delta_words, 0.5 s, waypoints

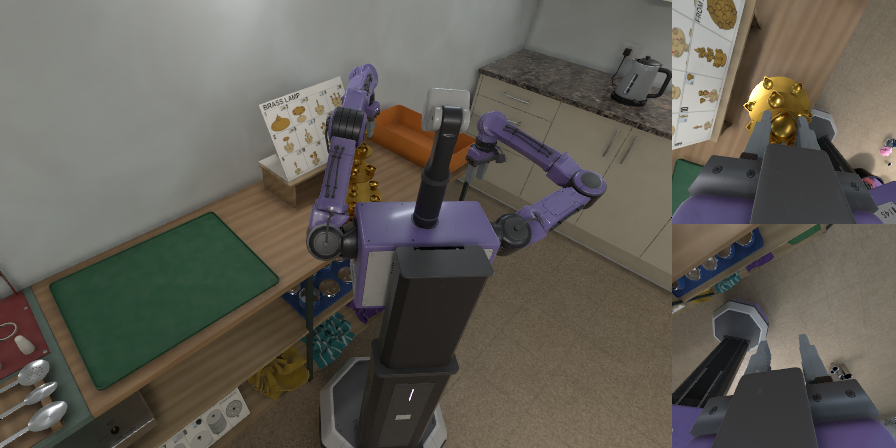R 528 803 1169, 0 100 0, 88 0 48, 42. L 131 696 1282, 11 98 17, 84 0 -55, 36. Base. Camera 1832, 3 67 74, 100 -4 0

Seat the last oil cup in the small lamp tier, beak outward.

R right 0 L left 2 down 12 near 4 tipaway 0 close 36 B500500500
